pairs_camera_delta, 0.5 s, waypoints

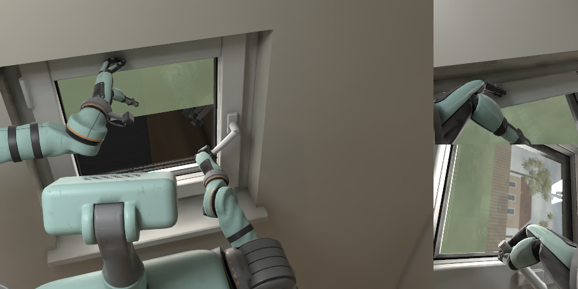R -11 27 1425, 30 -29 91, -68 -74 -1, 0, tips 12 39 102, 14 45 105, 5 41 54. L -202 -139 1164, 47 -14 87, 34 94 -3, 81, tips 13 11 103, 18 -88 105, 6 -93 105. Camera 2192, 1 -72 -69

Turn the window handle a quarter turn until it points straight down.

R: position x=+48 y=+4 z=+31 rotation rx=+2.6 ry=+14.2 rz=-13.3 thumb thumb_x=+5 thumb_y=+23 thumb_z=-13 index index_x=+6 index_y=-30 index_z=-18 middle middle_x=+0 middle_y=-2 middle_z=+1 | L: position x=-3 y=-1 z=+1 rotation rx=+0.0 ry=-0.2 rz=-0.2 thumb thumb_x=+0 thumb_y=+0 thumb_z=+0 index index_x=+0 index_y=-2 index_z=-1 middle middle_x=-10 middle_y=-11 middle_z=-4
